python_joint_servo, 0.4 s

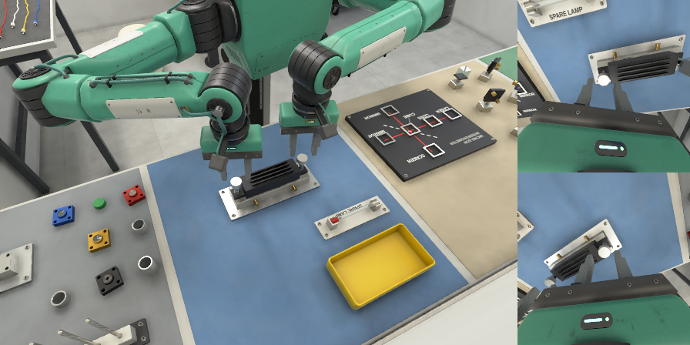R joints 97 74 -84 119 98 -101 77, 470 -387 108, 0 0 -100, -52 -85 0, 39. L joints 103 -13 -91 73 -77 90 -125, 498 -226 110, 0 1 -100, -51 -86 -1, 38. Torso joints 523. Base. Camera 823 -555 606, -52 33 -79, 55 83 -1
right.servo_j([1.698, 1.292, -1.465, 2.070, 1.711, -1.754, 1.342])
right.gripper.move(0.039)
left.servo_j([1.801, -0.224, -1.597, 1.273, -1.338, 1.573, -2.188])
left.gripper.move(0.038)
torso.move(0.523)
base.move(0.000, 0.000, 0.000)

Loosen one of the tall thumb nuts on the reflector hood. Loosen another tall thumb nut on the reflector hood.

right.servo_j([1.681, 1.305, -1.484, 2.076, 1.692, -1.723, 2.193])
left.servo_j([1.734, -0.214, -1.588, 1.296, -1.407, 1.569, -2.864])
